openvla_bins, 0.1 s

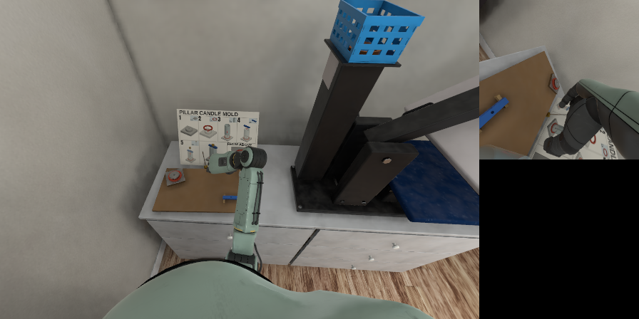R -78 44 843, 0 13 99, -100 -1 0, 51, tips 20 9 149, 20 104 150, 8 53 90, -14 48 80. Base. Camera 814, 0 -66 -75

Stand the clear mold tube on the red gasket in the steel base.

145 129 125 127 129 129 112 128 128 128 128 128 128 128 128 128 128 128 128 128 128 128
